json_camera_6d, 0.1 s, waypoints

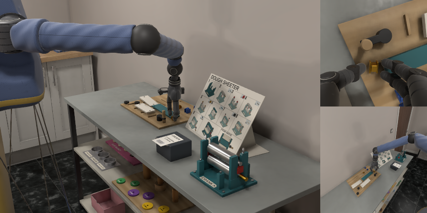R 72 42 2120, 0 87 50, -15 -49 86, 33, tips 0 -29 176, 15 27 178, -15 26 178. Base. Camera 812, -3 -94 -34
{"arm": {"position": [0.072, 0.042, 2.120], "rotation": [-0.988, 0.077, -0.133, -0.154, -0.492, 0.857], "gripper": 0.033, "thumb": [0.000, -0.029, 0.176], "index": [0.015, 0.027, 0.178], "middle": [-0.015, 0.026, 0.178]}, "base": [0.000, 0.000, 0.000]}

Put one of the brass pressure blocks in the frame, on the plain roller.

{"arm": {"position": [0.072, 0.049, 2.124], "rotation": [-0.988, 0.080, -0.131, -0.154, -0.494, 0.856], "gripper": 0.032, "thumb": [0.000, -0.027, 0.177], "index": [0.015, 0.025, 0.178], "middle": [-0.015, 0.025, 0.178]}, "base": [0.000, 0.000, 0.000]}
